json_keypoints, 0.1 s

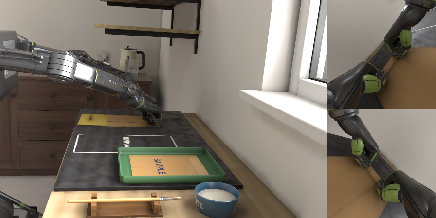R 673 -68 4, 18 11 -98, 88 42 21, 0, tips 34 68 99, 21 43 63, 5 40 64, -10 38 59, -22 37 55. L 677 52 4, 17 -12 -98, -85 48 -21, 0, tips 34 -69 99, 20 -43 63, 5 -40 64, -10 -38 59, -22 -37 55. Base. Camera 473 -1478 413, 17 96 -22, 99 -16 6
{"right": {"points": [651.8, -81.5, 121.0, 664.4, -72.2, 1.6, 682.1, -63.7, 5.8], "thumb": [34.1, 68.3, 98.5], "index": [20.6, 42.9, 63.5], "middle": [5.3, 40.0, 64.3], "ring": [-10.3, 37.7, 58.6], "little": [-22.2, 37.0, 54.6]}, "left": {"points": [657.1, 66.3, 120.9, 668.6, 56.5, 1.5, 685.7, 46.9, 5.6], "thumb": [34.1, -68.5, 99.0], "index": [19.9, -43.1, 63.3], "middle": [5.3, -40.1, 63.6], "ring": [-9.8, -37.6, 58.7], "little": [-22.0, -37.4, 54.8]}, "base": [0.0, 0.0, 0.000]}

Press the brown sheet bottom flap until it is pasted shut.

{"right": {"points": [649.5, -81.0, 84.8, 658.5, -77.5, -35.3, 676.2, -68.8, -32.0], "thumb": [32.0, 39.0, 118.9], "index": [20.6, 42.4, 62.8], "middle": [5.2, 40.3, 65.0], "ring": [-10.0, 37.3, 59.3], "little": [-21.7, 37.2, 54.9]}, "left": {"points": [655.0, 66.6, 85.5, 662.8, 62.9, -34.6, 679.9, 53.1, -31.6], "thumb": [31.2, -39.6, 119.0], "index": [19.8, -42.9, 63.2], "middle": [5.3, -39.9, 63.6], "ring": [-9.8, -38.0, 58.6], "little": [-21.5, -36.9, 54.9]}}
